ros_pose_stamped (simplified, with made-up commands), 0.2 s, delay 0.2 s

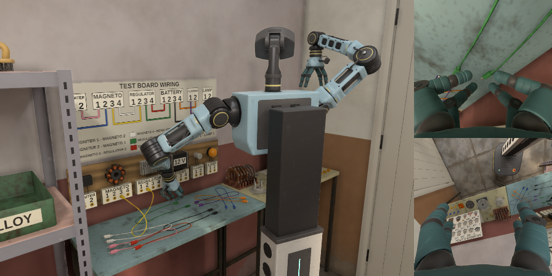R 266 -393 624, 0 0 -100, 0 100 0, 112, tips 19 -66 131, 19 66 131, -19 66 131, -19 -66 131. L 456 301 46, 26 -24 -94, 68 73 0, 29, tips 19 23 109, 19 -23 109, -19 -18 131, -19 18 131. Base. Camera -946 686 692, 90 -37 -22, -38 -93 -1
right_pose: {position: {x: 0.2659, y: -0.3929, z: 0.6245}, orientation: {x: 0.000, y: -1.000, z: -0.001, w: 0.001}}
right_gripper: {position: 0.1117}
right_thumb: {thumb_x: 0.0186, thumb_y: -0.0658, thumb_z: 0.1312}
right_index: {index_x: 0.0186, index_y: 0.0657, index_z: 0.1312}
right_middle: {middle_x: -0.0186, middle_y: 0.0657, middle_z: 0.1312}
right_ring: {ring_x: -0.0186, ring_y: -0.0657, ring_z: 0.1312}
left_pose: {position: {x: 0.4561, y: 0.3013, z: 0.0458}, orientation: {x: 0.361, y: 0.915, z: -0.067, w: 0.166}}
left_gripper: {position: 0.0293}
left_thumb: {thumb_x: 0.0186, thumb_y: 0.0227, thumb_z: 0.1091}
left_index: {index_x: 0.0186, index_y: -0.0228, index_z: 0.1091}
left_middle: {middle_x: -0.0186, middle_y: -0.0182, middle_z: 0.1309}
left_ring: {ring_x: -0.0186, ring_y: 0.0182, ring_z: 0.1311}
base: {forward: 0.0000, left: 0.0000, turn_left: 0.000}

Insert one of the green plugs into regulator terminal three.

right_pose: {position: {x: 0.2662, y: -0.3929, z: 0.6244}, orientation: {x: 0.000, y: -1.000, z: -0.001, w: 0.001}}
left_pose: {position: {x: 0.4716, y: 0.3056, z: 0.0149}, orientation: {x: 0.361, y: 0.915, z: -0.066, w: 0.166}}
left_gripper: {position: 0.0299}
left_thumb: {thumb_x: 0.0186, thumb_y: 0.0232, thumb_z: 0.1091}
left_index: {index_x: 0.0186, index_y: -0.0237, index_z: 0.1089}
left_middle: {middle_x: -0.0186, middle_y: -0.0181, middle_z: 0.1310}
left_ring: {ring_x: -0.0186, ring_y: 0.0188, ring_z: 0.1313}
